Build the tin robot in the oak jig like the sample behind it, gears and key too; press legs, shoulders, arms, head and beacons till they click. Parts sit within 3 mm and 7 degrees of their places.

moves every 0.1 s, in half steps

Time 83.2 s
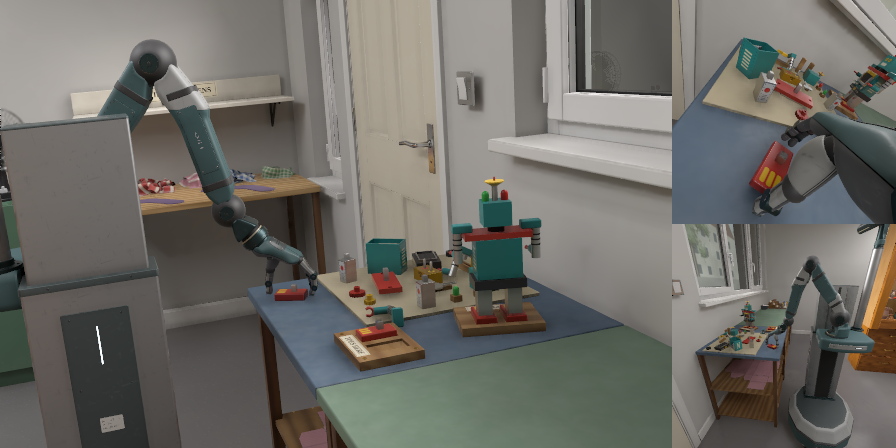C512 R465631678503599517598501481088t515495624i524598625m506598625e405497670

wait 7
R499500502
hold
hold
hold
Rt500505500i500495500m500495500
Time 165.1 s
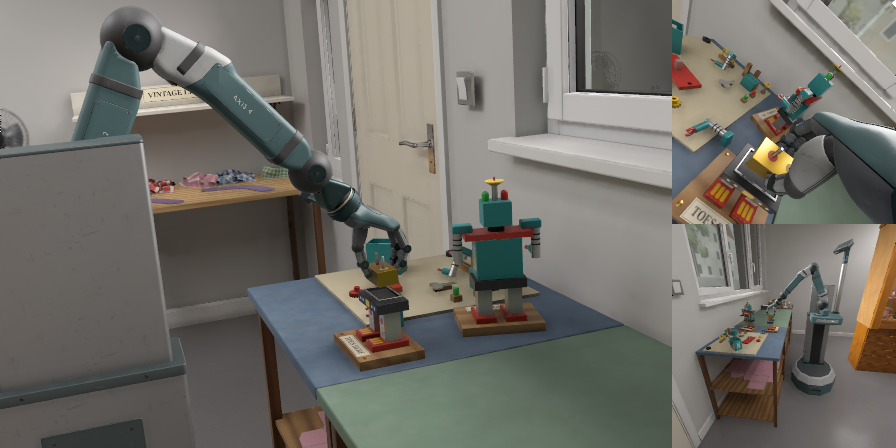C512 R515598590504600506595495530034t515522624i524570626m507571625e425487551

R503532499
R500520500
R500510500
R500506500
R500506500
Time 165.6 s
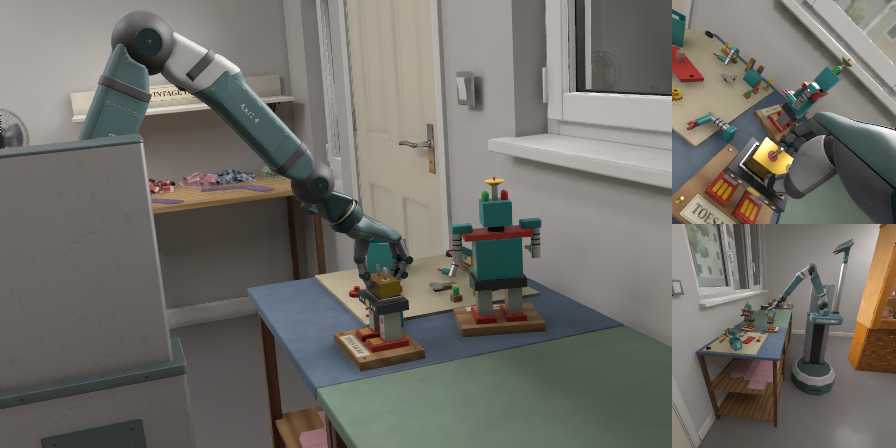C512 R515603590504600506595495530034t515522624i524570626m507571625e428489552

R499504502
R499502504
R498502506502500501500
hold
R498502503
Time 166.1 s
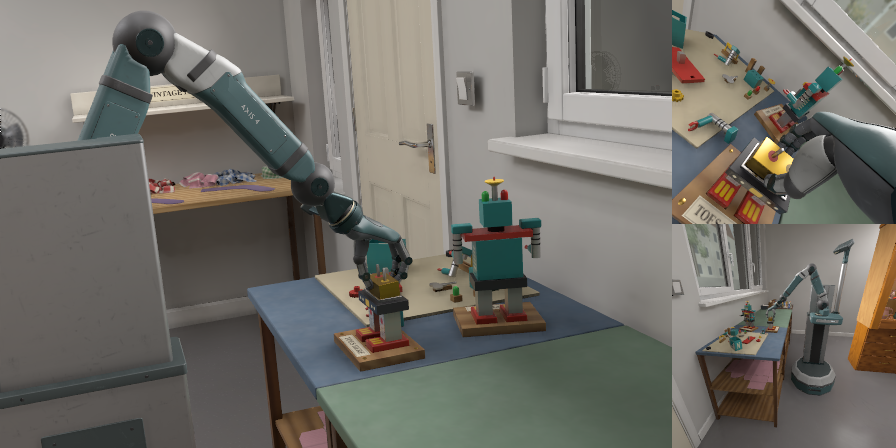C512 R515603591503600506595495530034t515522624i524570626m507571625e429489553

hold
R496502499
R497502498500500500500
R497502498
R496502499
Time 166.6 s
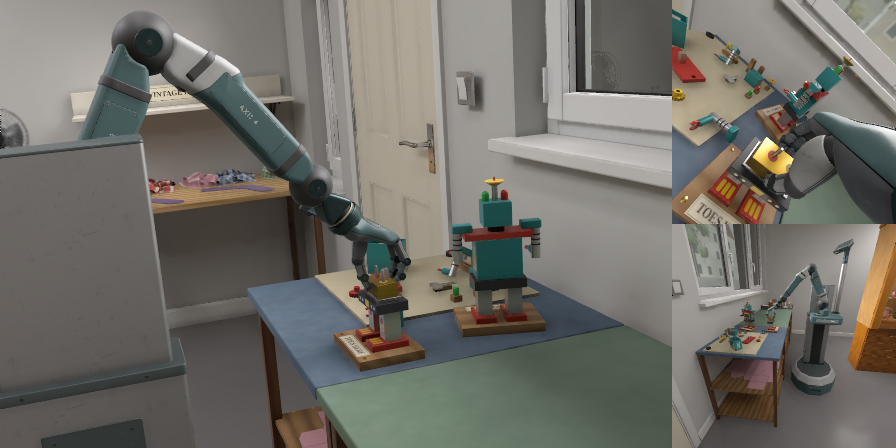C512 R514603590504600506595495530034t516522624i524570626m507571625e429489553

R498500499
hold
hold
R501500498
R503500499
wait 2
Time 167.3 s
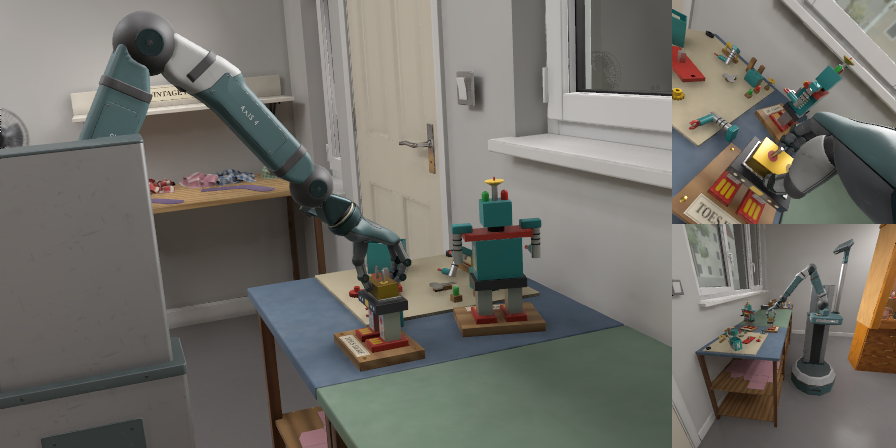C512 R514603590504600506595495530034t516522624i524570626m507571625e429489553

hold
R500500500t500508499i500496499m500496499
Rt500501500i500499500m500499500
Rt500498500i500502500m500502500
Rt500496500i500505500m500504500
Rt500495500i500507500m500506500
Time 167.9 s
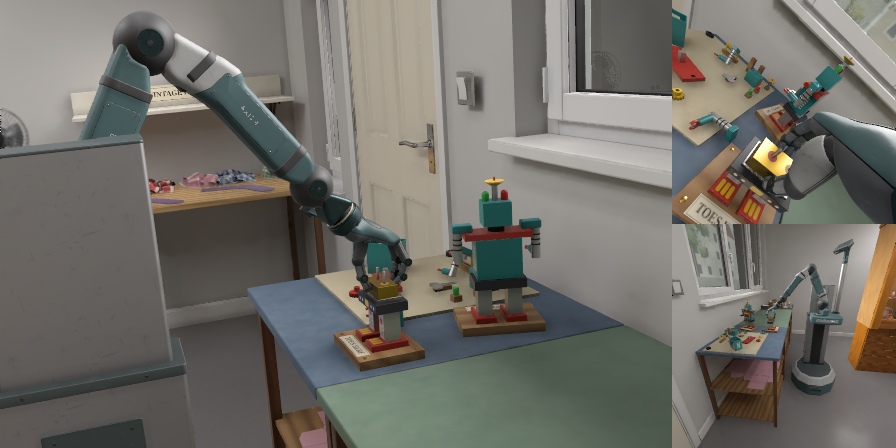C512 R514603590504600506595495530040t515518625i524574626m507573625e429489553

Rt500496500
Rt500499500i500503500
hold
R500490500i500499500
R500470500i500499500
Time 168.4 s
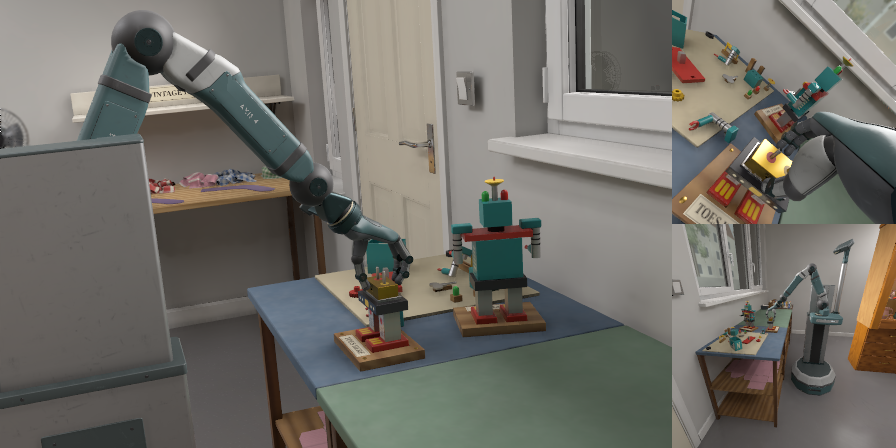C512 R514602590503600506595495530046t515516625i524578626m507577625e428489553

R500460500
R500462500
R501472498
hold
R500496500
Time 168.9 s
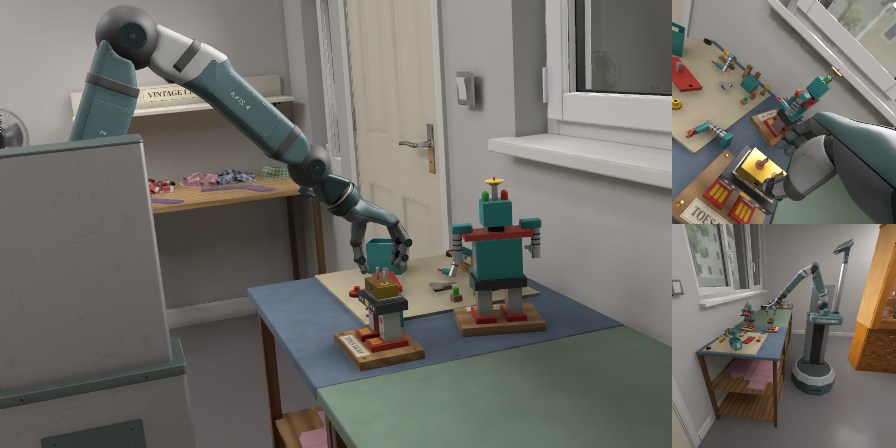C512 R514595590504600506595495530046t515516625i524577626m507577625e423487551

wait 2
Rt500499500i500502500m500499500
R500502500t500493501i498509501m499489495
Rt500483501i495519501m498474480
Rt500476499i493524498m499469460
Rt500479498i494519497m500480461
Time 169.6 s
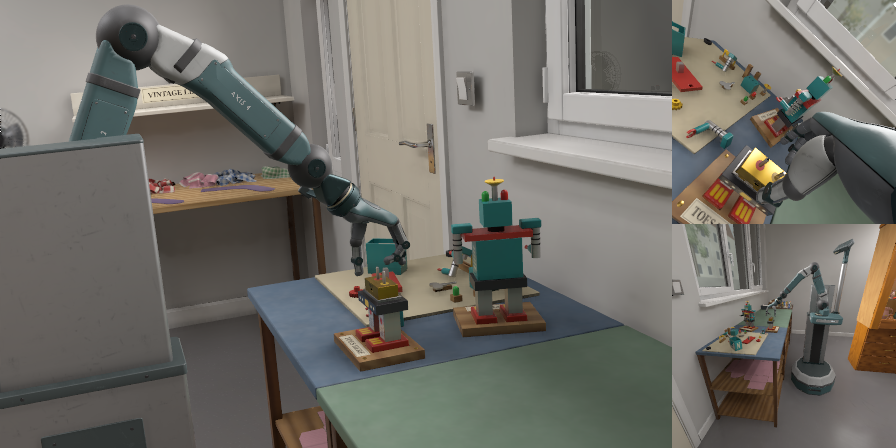C512 R514595590504600506595495530058t515501626i520596627m505551604e424487551

Rt500487497i496510497m501493472
hold
Rm501499494
Rt500499500m500499497
Rm500499498
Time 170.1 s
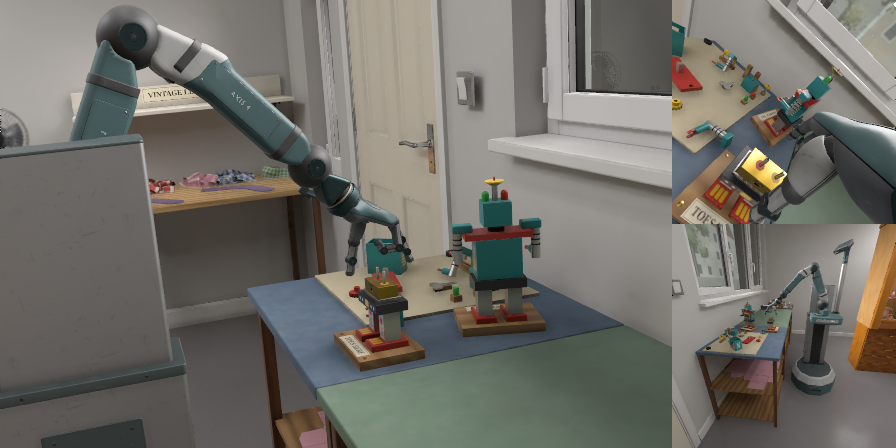C512 R514595590504600506595495530072t515488623i516606624m506544575e424487551

R499500504t500511502i499490502
R496508531500492500500t500516501i499482498
R492518562497486501500i500484496
R490526585497480501500t500509496i500487488
R488528599497478501500t500509491i501488485
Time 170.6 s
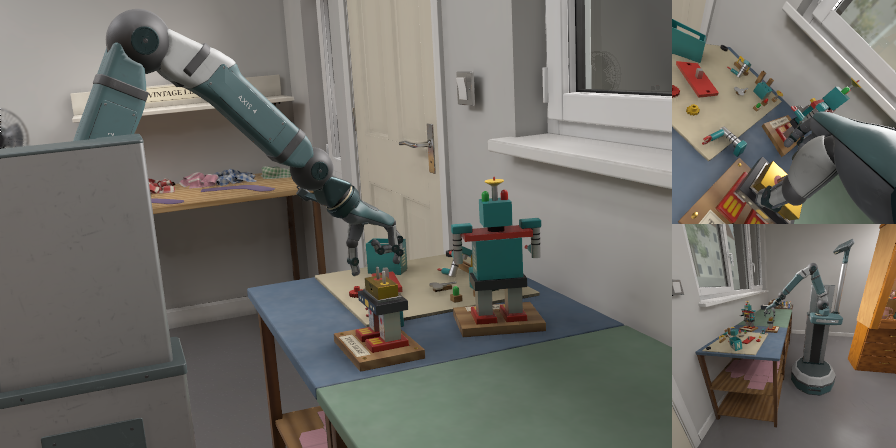C512 R513598602503600505592496539045t515504624i515585619m506543575e427489555

R485530604499478502500t500512483i501489488
R485530604499478502500i501490494
R484530605498480499500t501510491i501493499
R484530605500480500500t501508498i500497500
R484530605497480501500t500507498i501492497m500500498
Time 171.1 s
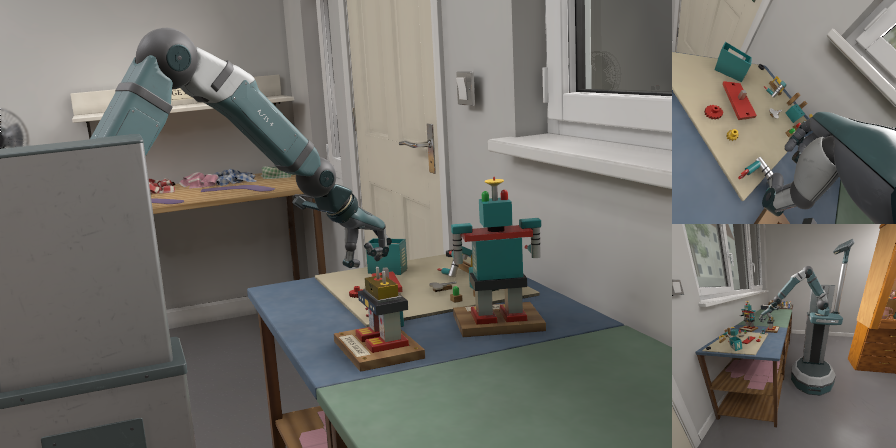C512 R510606629501600503582497557022t516520607i517571608m506543575e434497569

R485528604497480501500t500501499i500499499m500500499
R485528604500482500500t500501499
R482530604500484500500t501501500i500502501m500500501
R483530602498484499500t501504499i501496499
R486526595498484499500t501514496i502486495m500500498
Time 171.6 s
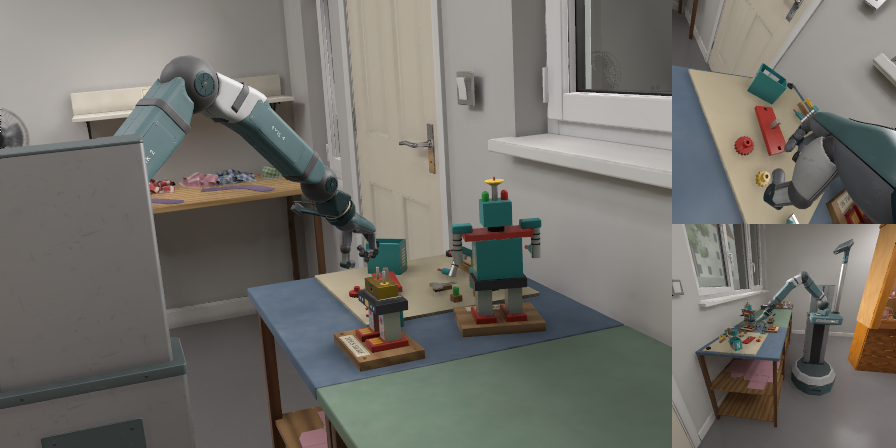C512 R506615656500600501571500570017t517524606i517568607m506543574e438508584

R488520574500488500500t500501500i500501501m500500501
R490514554500492500500t500497501m500500501
R494508530
hold
hold
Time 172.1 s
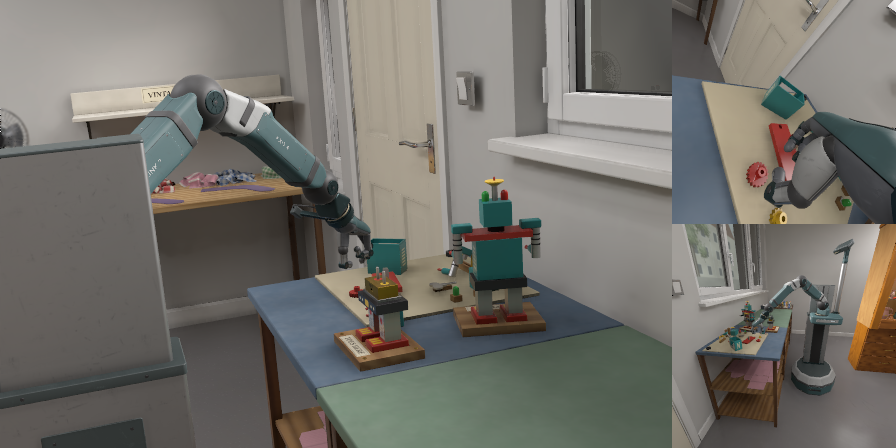C512 R504618669500600500567500575016t517525606i517569608m506543574e440515590

R498498499
R498502499
R499524497
R499546497
R499554497
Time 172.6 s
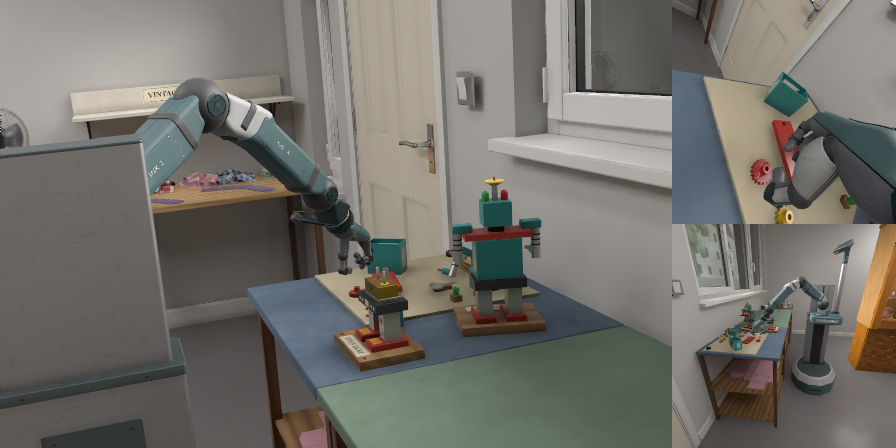C512 R504623668500600500567500575017t517524606i517569608m506543574e441517592

R499548497
R499540497
R500530500
R500516500
hold
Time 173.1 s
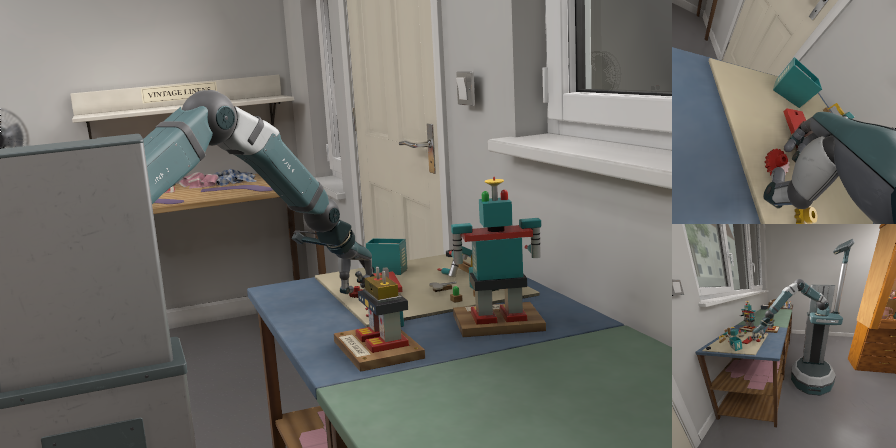C512 R504633668500600500567500575017t517524606i517569608m506543574e443522594

hold
Rt500505500i500495500
hold
Ri500495500
Ri500495500
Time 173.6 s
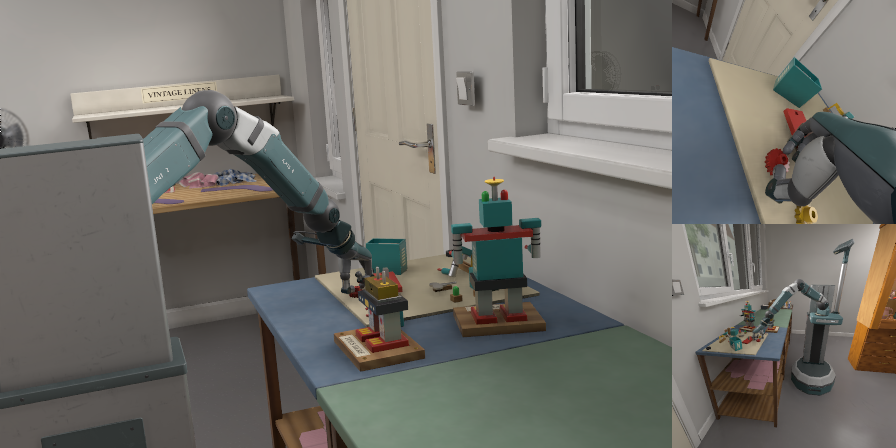C512 R504633668500600500567500575010t517529606i518564608m506543574e443522594

Rt500501500i501495500
Rt500502500i501495500
Rt500503500i500495500
Rt500504500i500495500
Rt500504500i500495500
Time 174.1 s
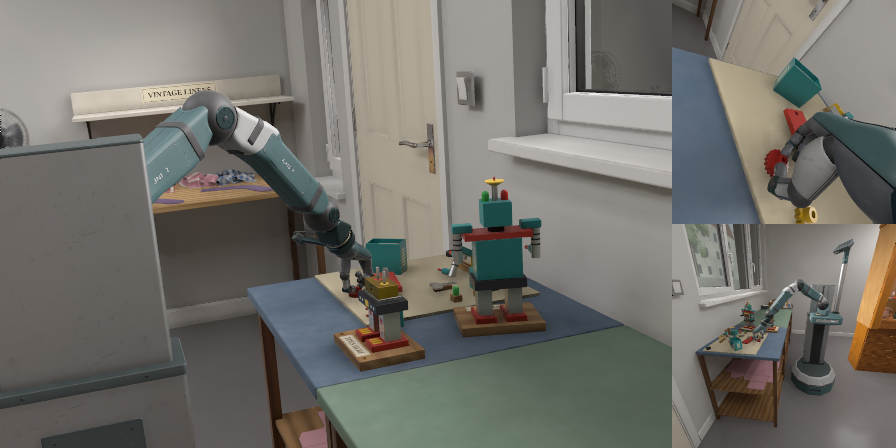C512 R504633668500600500567500575003t517532607i518558609m506543574e443522594

Rt500500499i500498498
Rt501503498i501496497m500500498
Rt501507496i501493495m500500497
R500496500i501493496m500500497
R501476496t501508497i502491496m500500497
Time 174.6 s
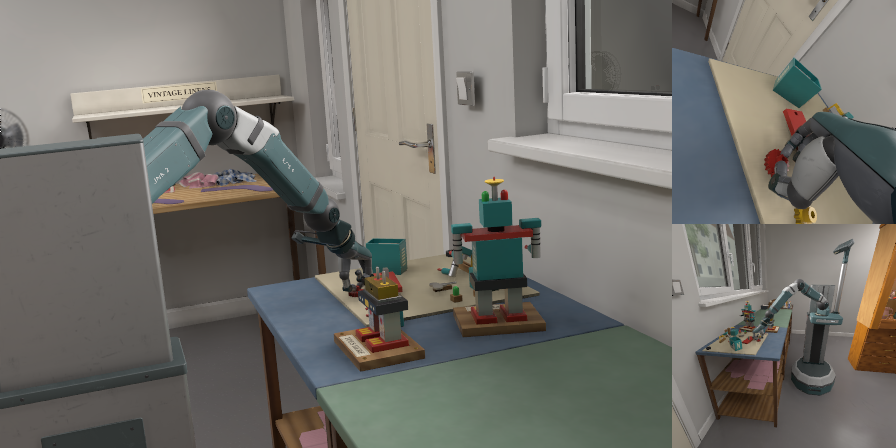C512 R504632668500600500567500575002t518534606i518557608m506543571e443522594

R502456487501502498500m500500497
R505446457501506498500m500500497
R509450426500510500500m500500497
R512452411500512500500
R513456407501514498500m500500497
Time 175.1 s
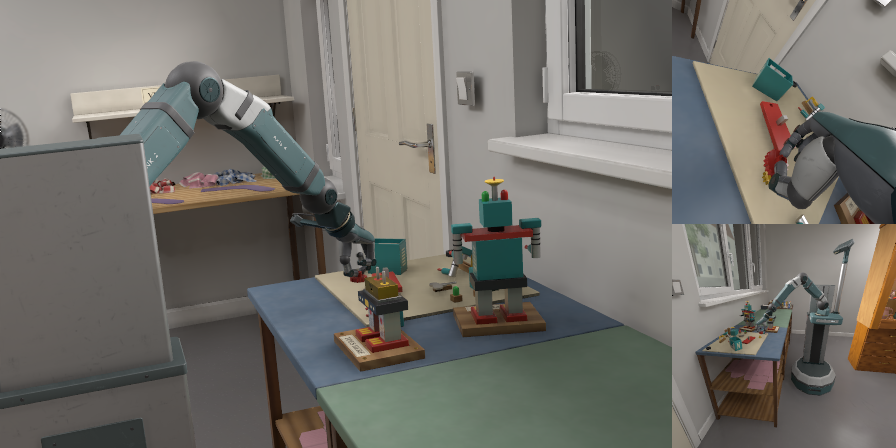C512 R506618652501600501572498569001t518534606i520557608m506543567e440510584

R511456406501514498500
R512456404500514500500m500500497
R514456405500516500500
R514456405501516498500
R515454404499516497500m500501499
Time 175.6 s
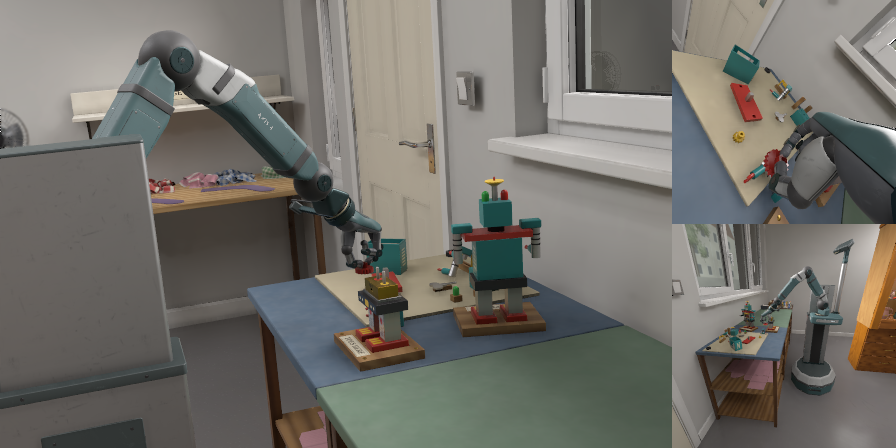C512 R509606627503600503581496558001t518534606i520557608m506543564e434497569

R515454404498516499500
R515456404500518500500
R515456404500518500500
R514458405498518499500
R514460413498516499500
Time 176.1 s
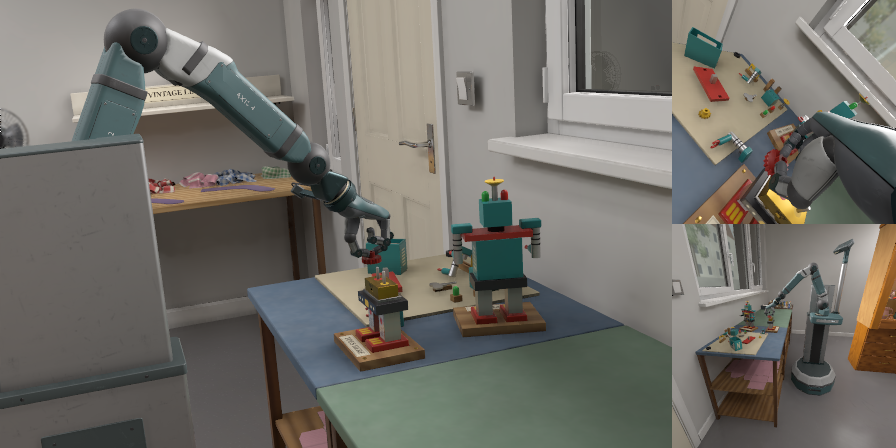C512 R512595602505600503590495544002t518534606i520557608m506544563e425488555

R511468430498514499500
R509478448500510500500
R506490470500506500500
hold
hold
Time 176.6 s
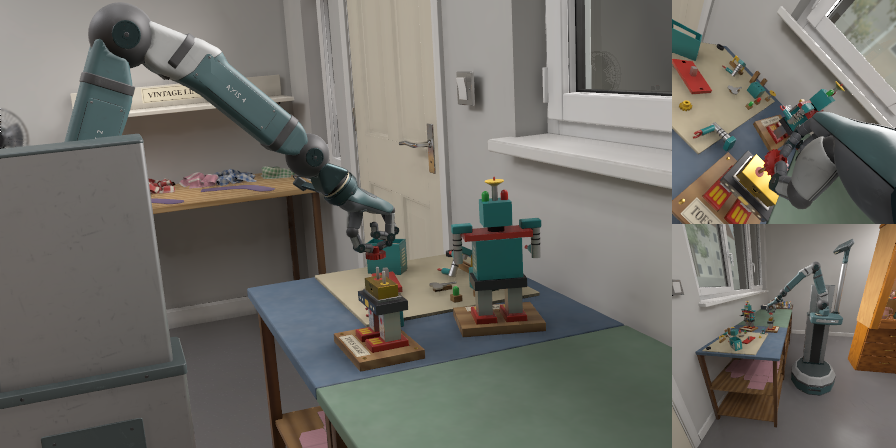C512 R513591593505600502592494538002t518534606i520557608m506544563e421486550

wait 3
R501498498
hold
R500500500
hold
hold
R501510503494494501500
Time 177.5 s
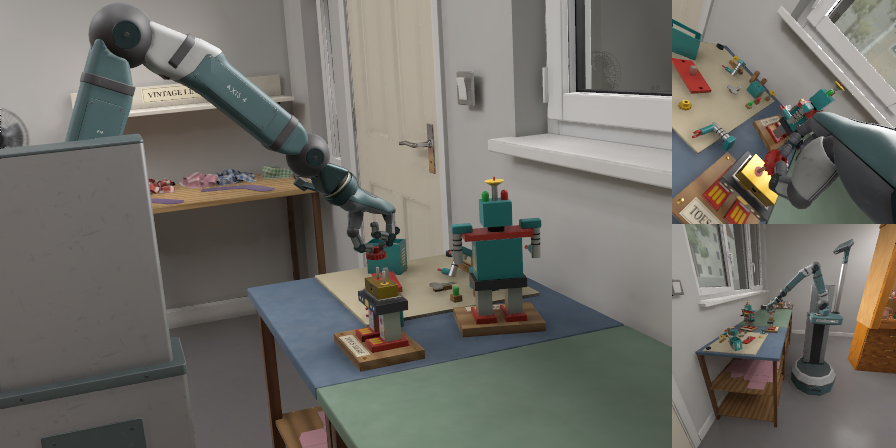C512 R514591593505600502592494538002t518534606i520557608m506544563e421486550

R504522505489488502500
R504524505
R501520503497496501500
R497512501
R498510499
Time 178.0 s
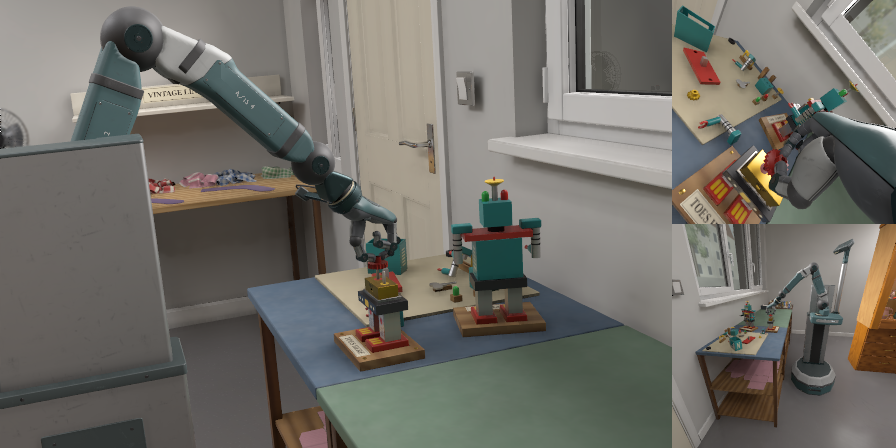C512 R514596593504600497590497544002t518534606i520557608m506544563e425488552

R500506500t502508496m500501499
hold
hold
R500510500
R500522500
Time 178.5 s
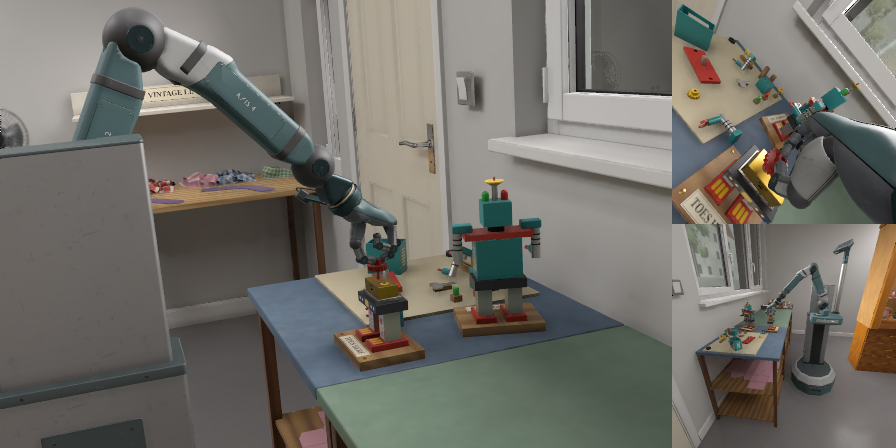C512 R514597593504600497590497544002t518534606i520557608m506545562e426488553

R500526500
R500522500
R500512500
hold
hold
R500502500t501504498i500495498
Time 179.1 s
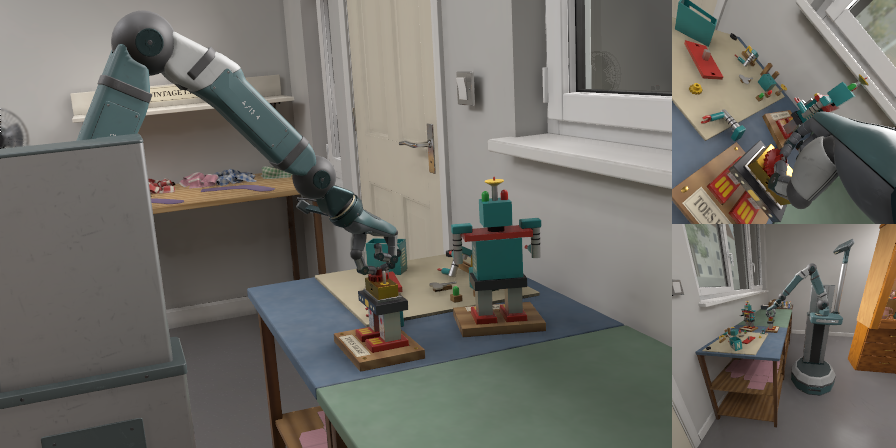C512 R514601593504600497590497544002t518534606i520557608m506545562e428489554

Rt499500500i500499500
Rt500498500i500502500
Rt500495502i500504500
Rt500493501i499509499m500499503
Rt500494500m500499506
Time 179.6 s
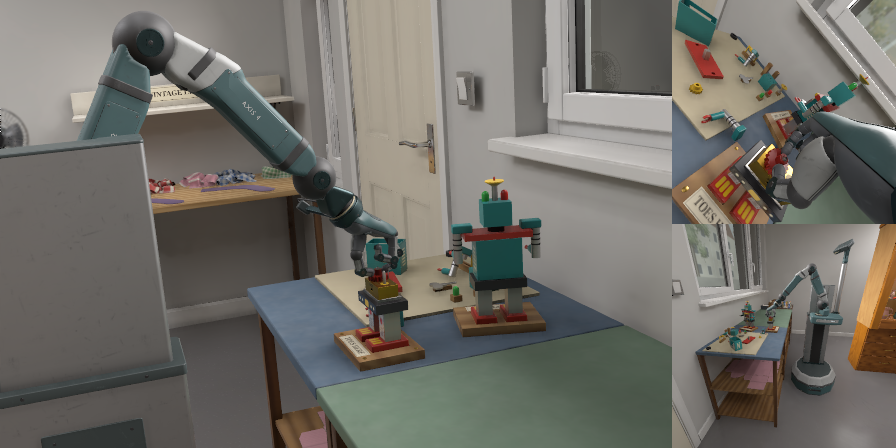C512 R514602593504600497590497544011t518528608i519563608m506545564e428489554

Rt500499499i499504499m500500507
Rm500500506
R500488500i499499500m500500505
R500470500t499501500m500499504
R500460500m500499503
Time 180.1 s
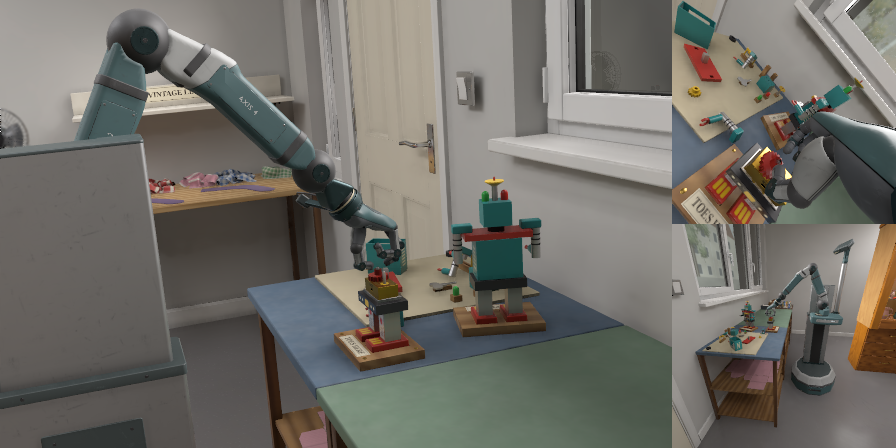C512 R514598593505600497590497544011t518528607i517565608m506544573e427488553

R498462499m500500502
R500472500m500500501
hold
R500498500
hold
hold
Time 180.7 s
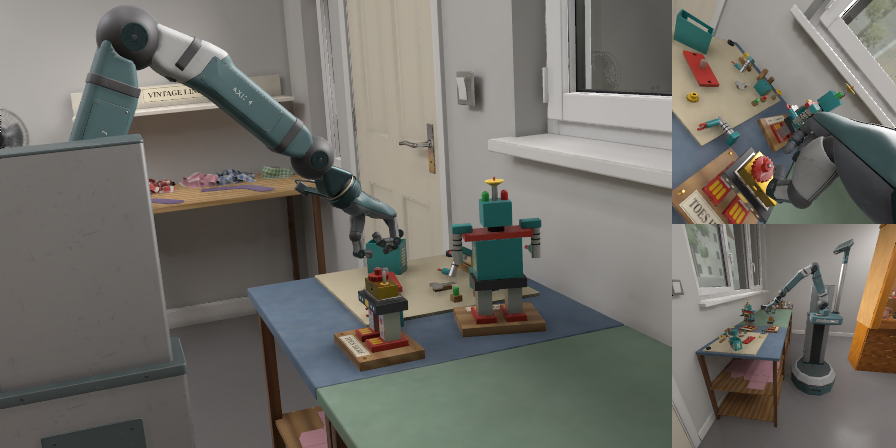C512 R514593593504600497590497544011t517528607i517565608m506543574e423487552

R499510526502496501500t500496500i500504500
R497524554502492501500
R497532575502488501500
R495536586502486501500
R494538590502486501500
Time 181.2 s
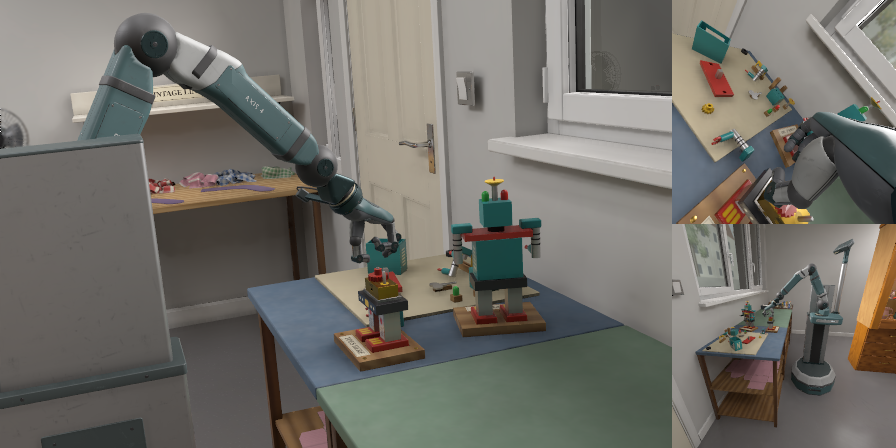C512 R513599608503600498586498551017t517525607i517569608m506543574e429491558

R493538592501486503500
R493538592501486503500
R493536592502488501500
R493536592502488501500
R491538591502488501500
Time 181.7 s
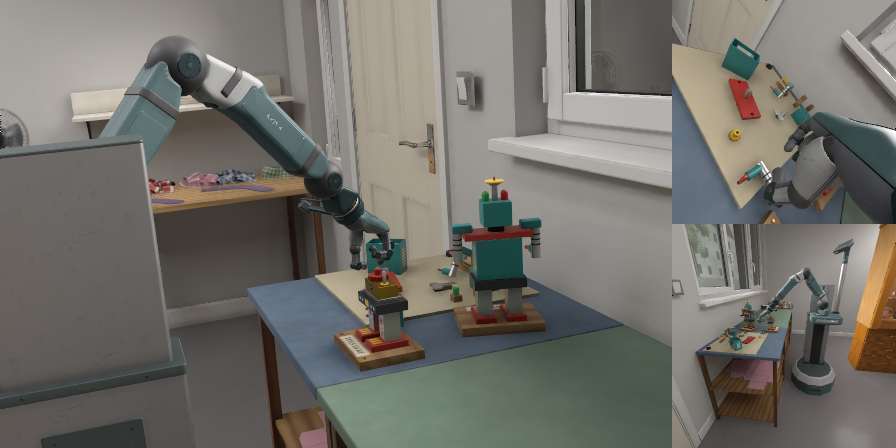C512 R512610632501600499579500561017t517525607i517569608m506543574e437500572

R492536586502490501500
R494532580502492501500
R494526566502494501500
R496518545503494499500
R496508524
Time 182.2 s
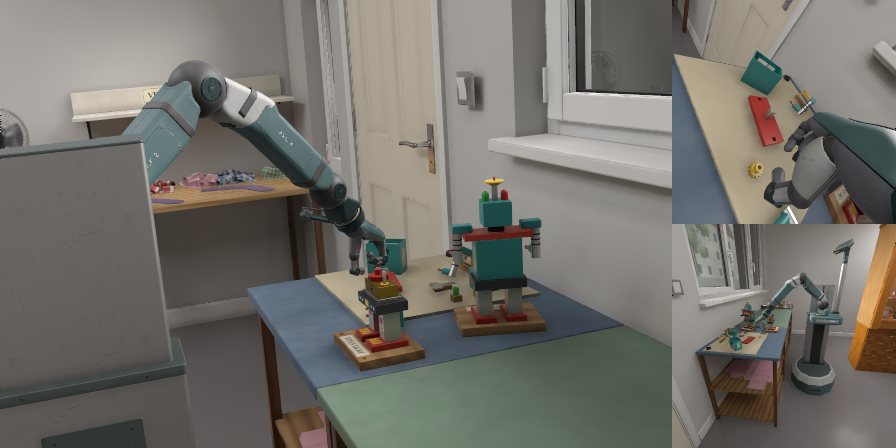C512 R511618651500600500574500567017t517525607i517569608m506543574e441510582

hold
hold
R500500500500500500500
R500504500
R498524499
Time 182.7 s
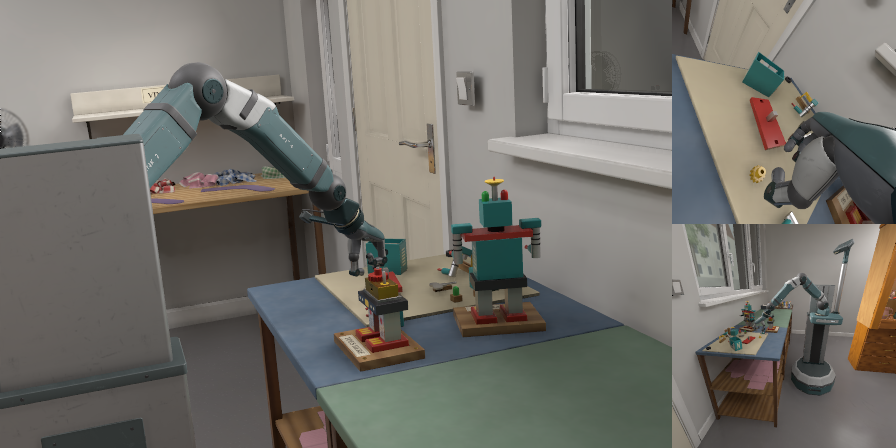C512 R511619652500600500574500568017t517525607i517569608m506543574e441510583

R499546497
R499554497
R499552497
R498542499
R500530500
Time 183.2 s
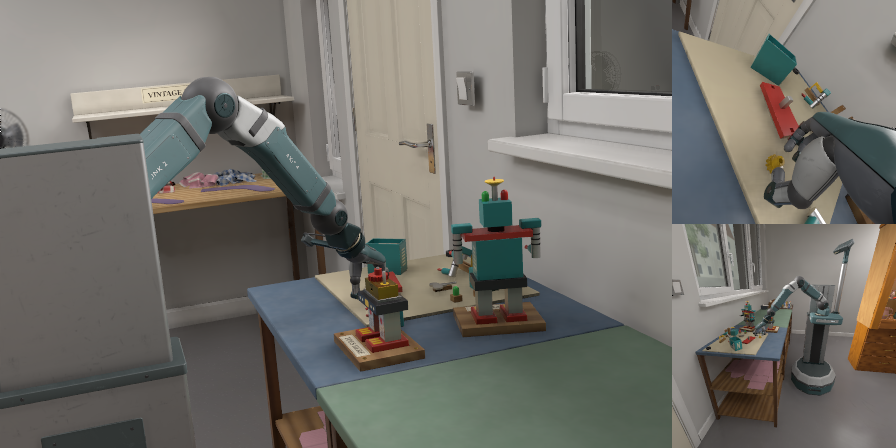C512 R510632651500600500574500568017t517525607i517569608m506543574e445517586

R500516500
hold
hold
Rt500505500i500495500
hold
Ri500495500
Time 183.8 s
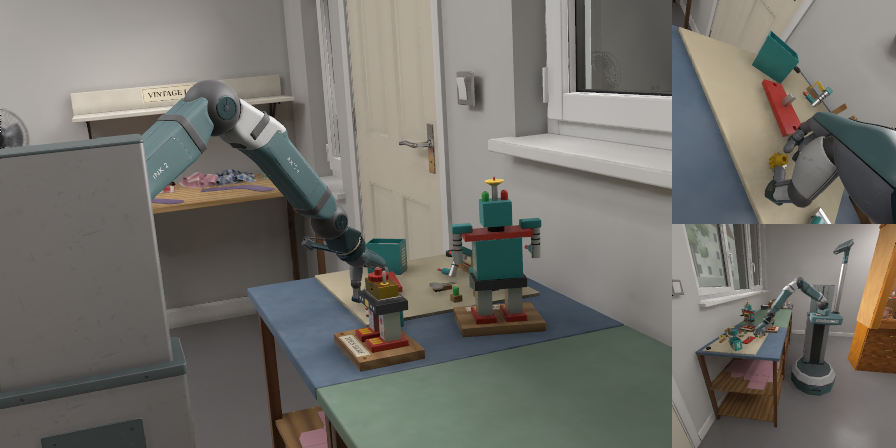C512 R510633651500600500574500568012t517528607i517566608m506543574e446518587

Ri500495500
Rt500501500i500495500
Rt501502500i501495500
Rt501503500i501495500
Rt500504500i501495500
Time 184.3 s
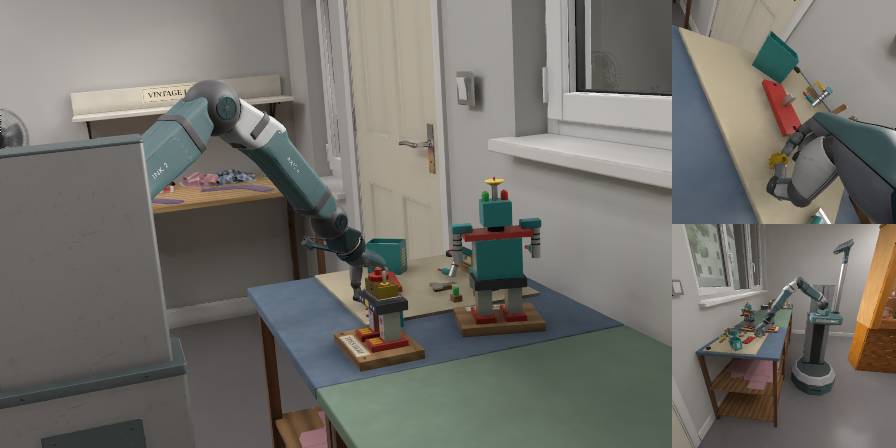C512 R510633651500600500574500568005t518531607i518559608m506543574e446518587

Ri501495500
Rt500500499i500498499
Rt500503497i500496497m500500498
Rt501507496i501493495m500500497
R500496500t501508496m500500497
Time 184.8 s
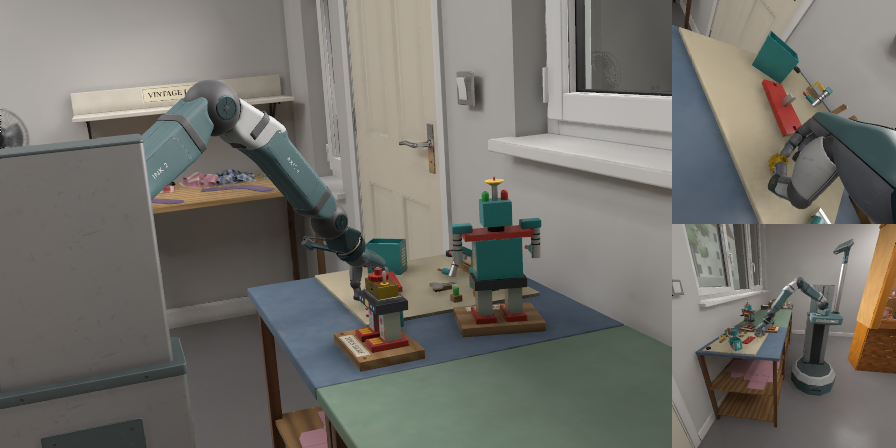C512 R510633651500600500574500568002t518533606i518557608m506544572e446518587

R500476500t501509496i502491495m500500497
R499452497m500500497
R500426493m500500497
R502412487500502500500m500500497
R503416463500506500500
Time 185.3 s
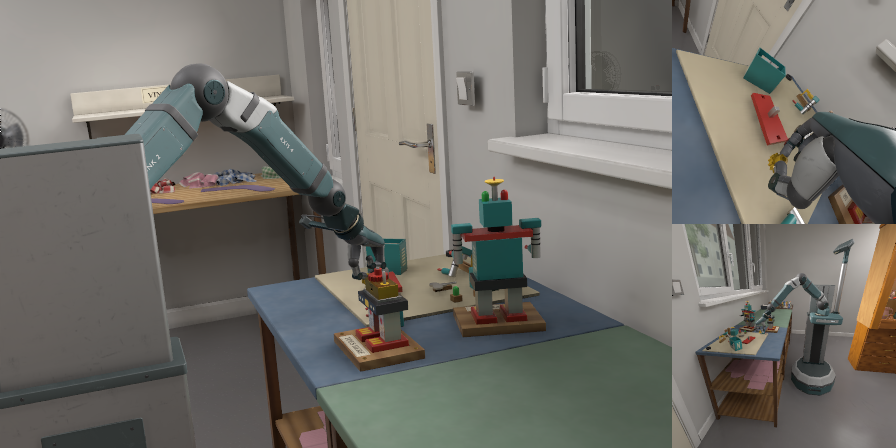C512 R510618650501600500574499567002t518534606i519557608m506544568e441509582

R507428437500510500500m500500497
R508446418501512498500
R508462406501514498500m500500497
R509468402501516498500
R509470402500516500500
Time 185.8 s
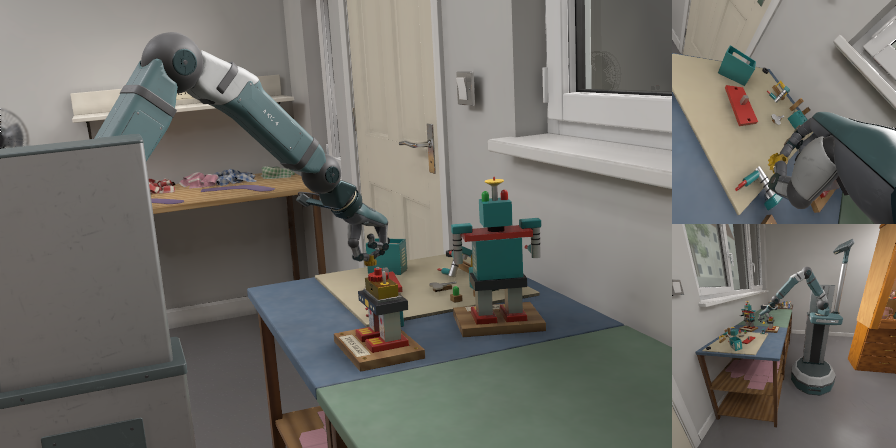C512 R512604628502600502582497558002t518534606i519557608m506544564e434496568

R510470400500516500500t501508496m500501499
R510470400501518498500
R511470399501518498500
R511470399499518497500
R511470403499518497500
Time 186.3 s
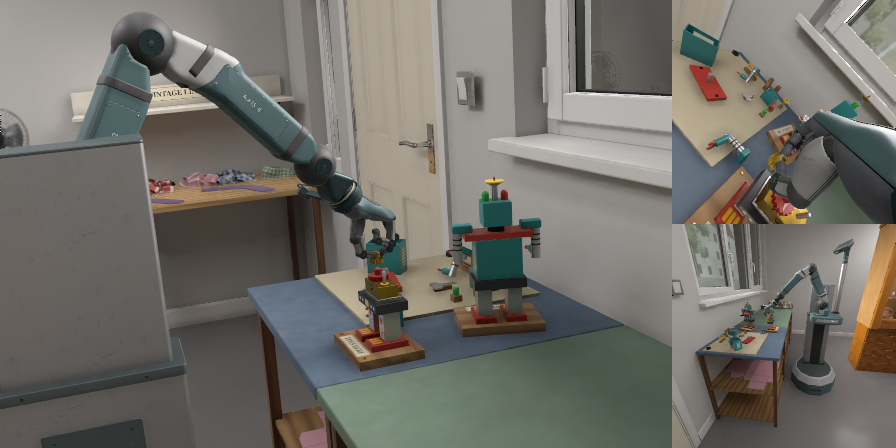C512 R514596602504600502590495543002t518534606i519557608m506545563e426489555

R510472410500518500500
R509478426500514500500
R506484446498510499500
R504492469
R503498488500502500500
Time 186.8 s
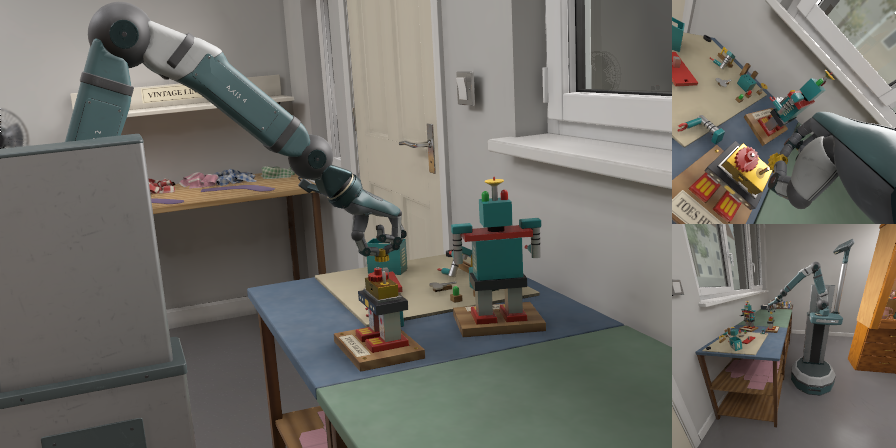C512 R516591586506600502594494533002t518534606i519557608m506545563e421486549

hold
hold
R502510501495494504500
R503522502490490508500
R505524503
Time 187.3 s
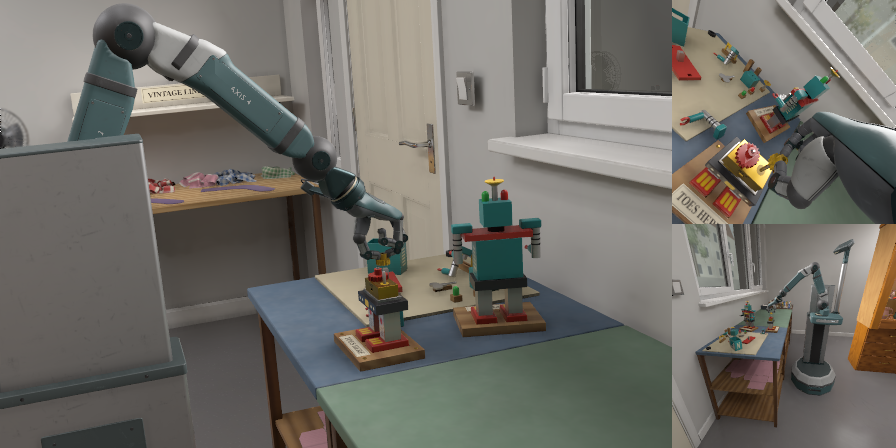C512 R516593585503600498593498536002t518534606i519557608m506545563e424487550

R501520503496498502500
R499512502
R500510500500500500500
hold
hold
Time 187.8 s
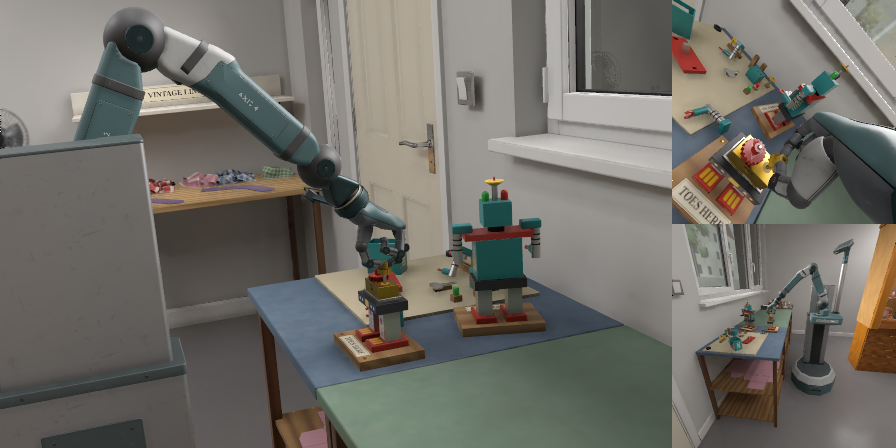C512 R517597585502600497593499537002t518534606i519557608m506545563e426488551

hold
R500510500
R500522500
R500526500
R500522500
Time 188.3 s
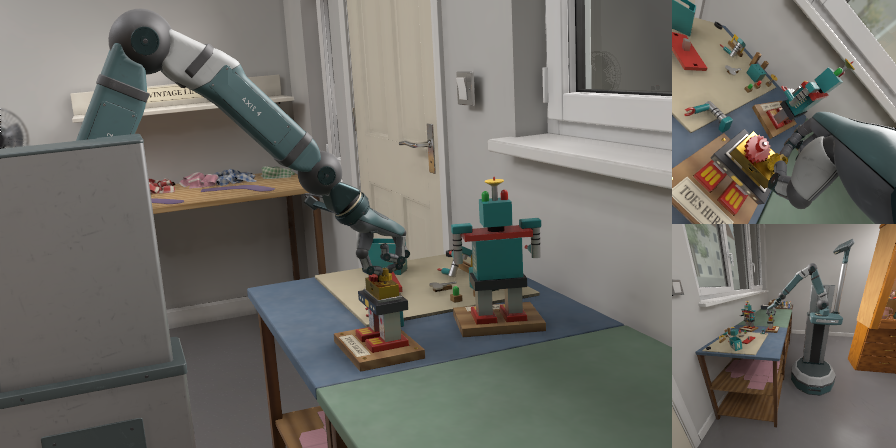C512 R517600585502600497593500537002t518534606i519557608m506545563e428489551

R500512500
R500504500
hold
hold
Rt500504498i500495497
Rt500501500i500499500
